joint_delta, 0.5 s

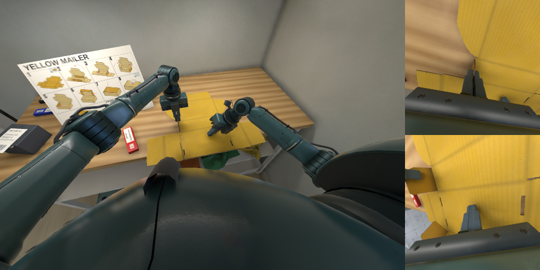R joints 25 35 -33 98 65 -75 29, 464 -135 796, 15 54 -83, 9 -84 -53, 0. L joints 69 -5 -66 40 60 -92 42, 561 3 831, -7 0 -100, 2 -100 0, 2. Torso joints 383. Base. Head -13 54. Camera 98 -16 1302, 58 -13 -80, -22 -98 0

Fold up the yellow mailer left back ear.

R494493491484488510495501 L444618474833425482681498 T499 B500500500
